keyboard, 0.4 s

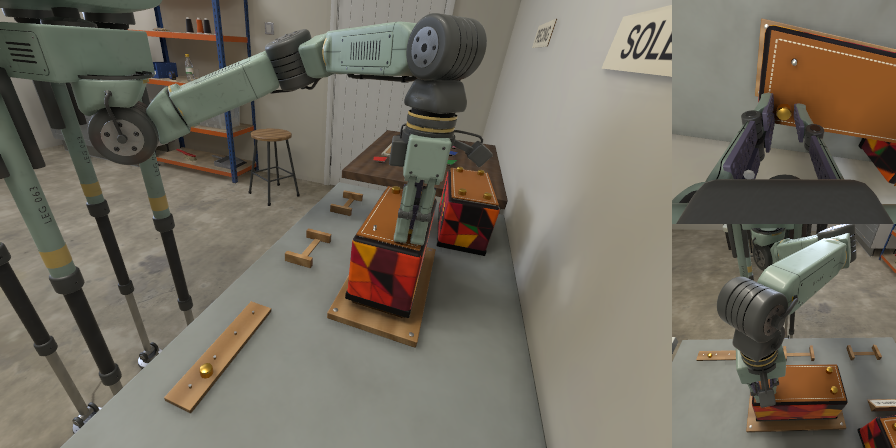R 131 243 431, 0 100 0, 19 0 98, 24. Base. Camera 1209, 3 49 87, 100 -6 0

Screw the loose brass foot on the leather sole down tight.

> a1 q50
